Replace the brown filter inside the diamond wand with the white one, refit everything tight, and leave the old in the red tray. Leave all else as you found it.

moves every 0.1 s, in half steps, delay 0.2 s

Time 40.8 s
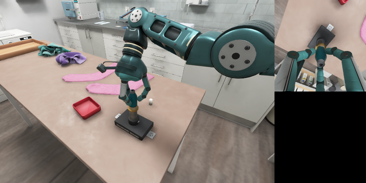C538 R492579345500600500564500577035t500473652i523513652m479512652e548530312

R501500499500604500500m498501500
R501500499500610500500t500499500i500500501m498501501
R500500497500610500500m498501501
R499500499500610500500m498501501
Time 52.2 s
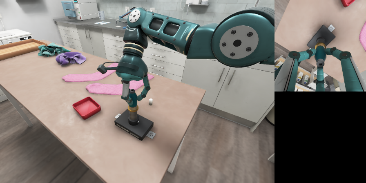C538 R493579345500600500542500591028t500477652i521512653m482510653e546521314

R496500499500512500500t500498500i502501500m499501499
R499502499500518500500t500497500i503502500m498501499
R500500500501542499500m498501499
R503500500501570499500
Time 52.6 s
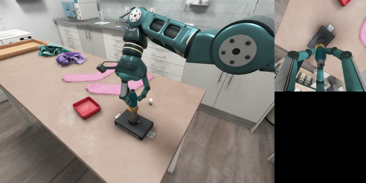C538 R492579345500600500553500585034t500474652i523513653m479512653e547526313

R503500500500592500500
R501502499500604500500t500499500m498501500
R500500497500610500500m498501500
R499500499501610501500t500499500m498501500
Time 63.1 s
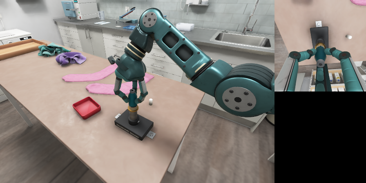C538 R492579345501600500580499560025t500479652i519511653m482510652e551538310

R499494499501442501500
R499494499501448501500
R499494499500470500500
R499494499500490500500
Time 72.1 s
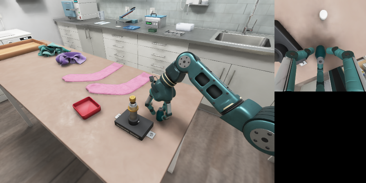C538 R521604354500600500599500487042t500471652i526515652m475514652e574567300

R481396493
R469400490
R447410483
R429428477
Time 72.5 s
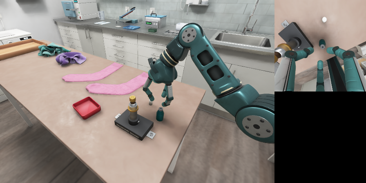C538 R517582353500600500599500487044t500470653i526515652m474515652e567559305

R413454473
R407480470500498500500
R424508475
R449530485
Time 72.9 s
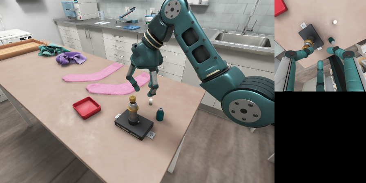C538 R499571347501600499599499488044t500470653i526515652m474515652e555549305

R476536494
R496530499
R501518499
hold
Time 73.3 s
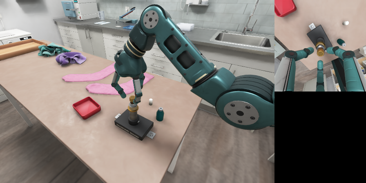C538 R492578345501600500599499488044t500470653i526515652m474515652e553550303

hold
R500500500t500503500i498499500m502499500
Rt500505500i496498500m504497500
Rt500505500
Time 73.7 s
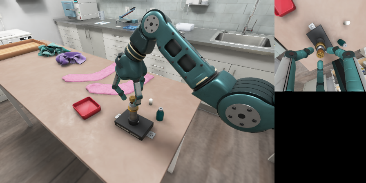C538 R492579344500600500599500488043t500470653i526515652m474515652e553550302

Rt500505500i497498500m504497500
Rt500505500i496498500m504497500
Rt500505500m504497500
Rt500505500i496498500m504497500
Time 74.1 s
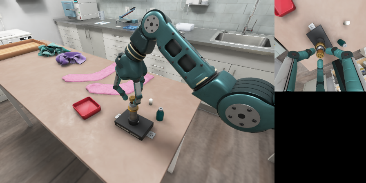C538 R492579345500600500599500488032t500477653i522513652m479512653e553550302

Rt500505500i496498500m505497500
Rt500505500m505497500
Rt500505500i496498500m505497500
Rt500500499i501500500m505497500
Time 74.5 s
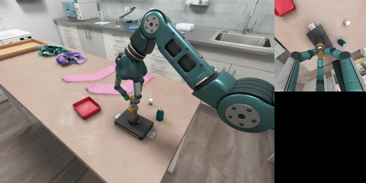C538 R492579345500600500599500488021t500482653i518510652m484509653e553550302

Rt500503499i498499500m502499499
Rt500506497i494497497m506497496
Rt500510496i489494495m509495494
R500498500t500508497i492495496m507496496
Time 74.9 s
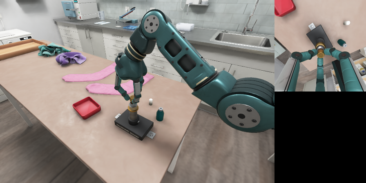C538 R492578345500600500599500488019t500483653i518510653m486508653e553550302

R500484500500498500500
R498468496500492500500
R491466483500482500500i492495496
R481478465500470500500
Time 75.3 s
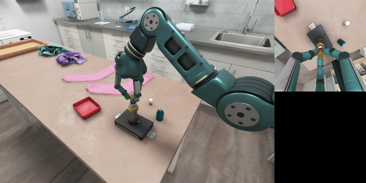C538 R492575344500600500600500491018t500484653i517510652m486508652e552549303

R469496449500464500500t500508496i492495496
R461516439500464500500i492495496m507496496
R460540435499464499500i492494496m508496496
R463556437499464499500i491494496
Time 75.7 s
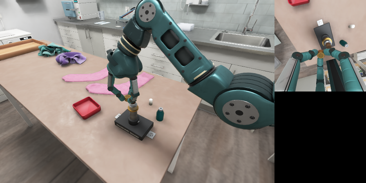C538 R486574334500600500599500515018t500484653i517510652m486508652e548547300

R470572447499464501500
R478586457499464501500i491494495
R484594468500466500500t500509496i491494495m509495496
R487594479501470501500i490493495
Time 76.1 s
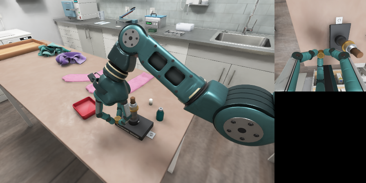C538 R479589322501600500591499542018t500484652i517510652m486508652e547551294

R491588486500474503500i490493495m510494495
R496574493499478501500i490493495
R499554499499484501500i490493495
R500536500500490500500
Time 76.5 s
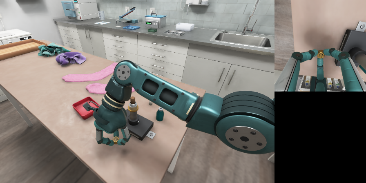C538 R477610319501600500579500561018t500484652i517510652m486508652e546551293

R500524500
R500514500
hold
R501504501
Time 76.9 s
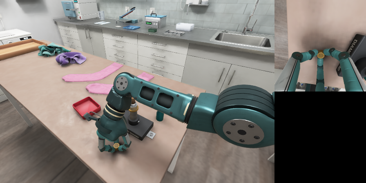C538 R477614319500600500578500563017t500484652i517510652m486508652e545549294

R500504500500500500500
hold
Rt500507497i492494496m508496496
R500502500500502500500t500502499i497498499m503498499
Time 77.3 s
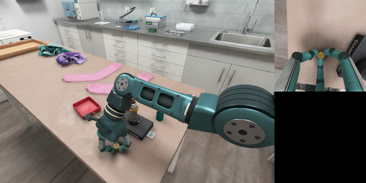C538 R477614319500600500578500563017t500484652i517510652m486508652e545549294

R500500500500504500500t500499500i501500500m499500500
Rt500498500i501501500m499501500
R500500500t500498500i502501500m498501500
Rt500498500i502501500m498501500
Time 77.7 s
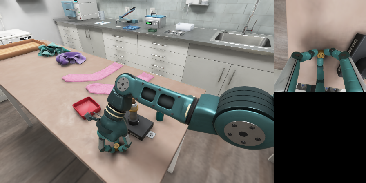C538 R477614319500600500579500562021t500482652i518511652m485509652e546550293

R500496500500502500500t500493500i505503500m494503500
R500476500500504503500t500491500i506503500m494503500
R501452501499508507500t500494500i503502500
R504432504498516514500t500498500i500500501
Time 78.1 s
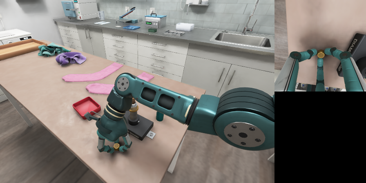C538 R477612319499600500579501561031t500476652i522513652m481511652e546551293

R506418505495524520500i498499500
R510414510495528523500
R513416515495528523500
R513424521495528523500
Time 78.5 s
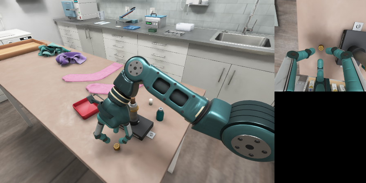C538 R478593320483598499588516545034t500474652i522513652m479512652e553559292

R516430526494528524500
R519440532494528524500
R524448539495528523500
R527458542495526523500
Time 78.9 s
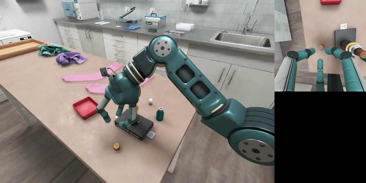C538 R481580326467594499591532527034t500474652i522513652m479512652e560563293

R528468546495526523500
R530482547495528523500
R528492546496528524500
R527504542496528524500
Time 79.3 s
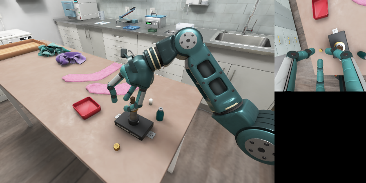C538 R487572336451587504587548507034t500474652i522513652m479512652e567567294

R522514538495528523500
R516526526495526523500
R510532515498522520500
R506532505499514513500
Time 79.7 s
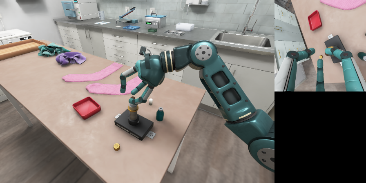C538 R491576344437577513575564486034t500474652i522513652m479512652e576574290

R501524501
R500514500
hold
hold
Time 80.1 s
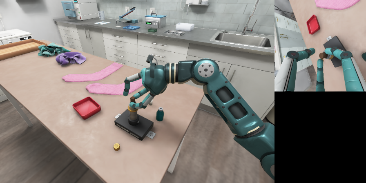C538 R492580345435574516572567482034t500474652i522513652m479512652e579577286

hold
Ri489494499m511494499
Ri482489490m518489490
Ri482489490m518489490
Ri482490489m518490489
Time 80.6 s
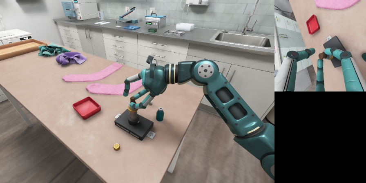C538 R492580345435574516572567482022t500474652i515509651m486508650e579577286

Ri482490489m517490489
Rm517490488
Ri482490488
hold
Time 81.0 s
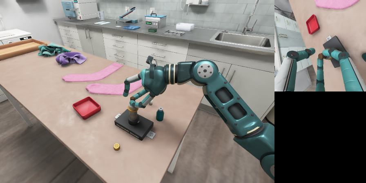C538 R492580345435574516572567482022t500474652i514508650m487508650e579577286

hold
hold
hold
R500494497
hold
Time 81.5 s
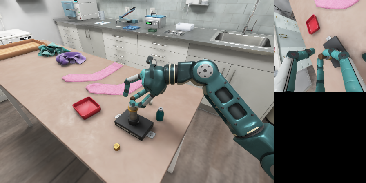C538 R492580345435574516572567482022t500474652i515508650m487507649e579577286

R501494499
hold
hold
R501488499
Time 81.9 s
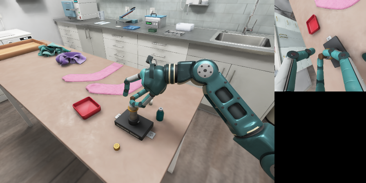C538 R492580345435574516572567482022t500474652i515508650m487507649e579577286

R501478499
R500466500
R494464500500498497500
R475478504498496496500
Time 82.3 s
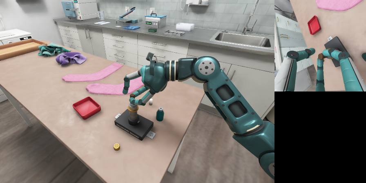C538 R492575345435574516572567483021t500474652i514508650m487507649e578576287

R451498509498494496500
R428522512498492496500
R416540514500492497500
R418552514500492497500
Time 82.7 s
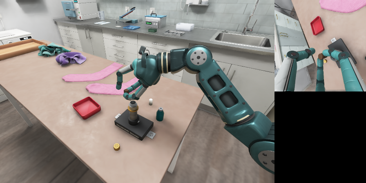C538 R479575347437576512575565486021t500474652i514508650m487507649e571571292

R425554512500492497500
R442550509500494497500
R461542507501496499500
R480524503500498500500
